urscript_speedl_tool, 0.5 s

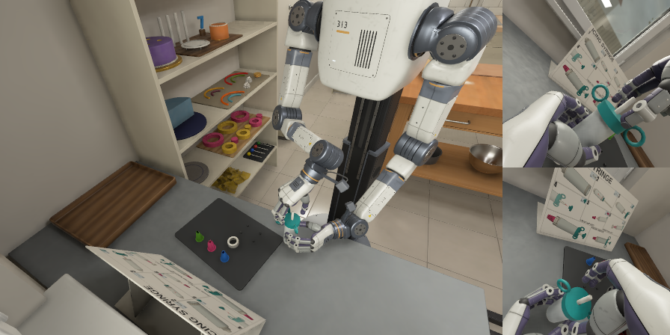R 88 633 517, -4 100 0, -91 -3 -41, 64, tips 15 7 124, 24 86 126, 6 87 125, -10 39 64, -22 40 58. L 87 707 516, -93 1 37, 37 3 93, 36, tips 15 -20 124, 21 -71 125, 4 -71 125, -12 -72 121, -28 -68 109. Camera 787, -4 64 77, 100 6 0

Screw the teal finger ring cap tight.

speedl(in_tool([-0.024, 0.012, -0.060, 0.01, 0.01, -0.15]), a=5) # right
rq_move(84) # right
set_thumb([0.000, 0.000, 0.000]) # right
set_index([0.000, 0.000, 0.000]) # right
set_middle([0.000, 0.000, 0.000]) # right
set_ring([0.000, 0.002, 0.000]) # right
set_little([0.002, -0.002, 0.002]) # right
speedl(in_tool([0.034, -0.004, 0.000, -0.26, -0.34, 0.07]), a=5) # left
rq_move(199) # left
set_thumb([0.000, 0.000, 0.000]) # left
set_index([0.000, 0.000, 0.000]) # left
set_middle([0.000, 0.000, 0.000]) # left
set_ring([0.000, 0.000, 0.000]) # left
set_little([0.000, 0.000, 0.000]) # left
